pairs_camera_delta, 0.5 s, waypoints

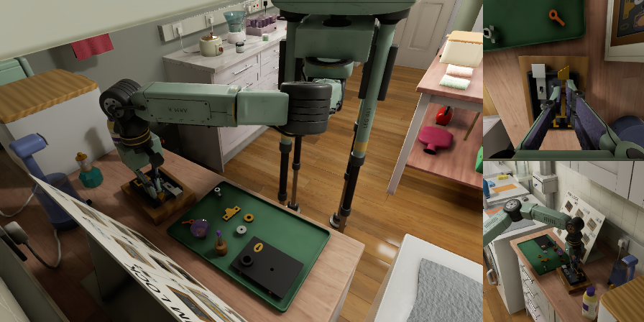R -227 69 722, 6 79 61, -70 47 -54, 6. Base. Camera 549, -6 -79 -61

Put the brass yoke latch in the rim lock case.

position x=+0 y=+6 z=+5 rotation rx=-0.1 ry=-0.2 rz=+0.0 grip=-6 | base forward=+0 left=+0 turn_left=+0.0
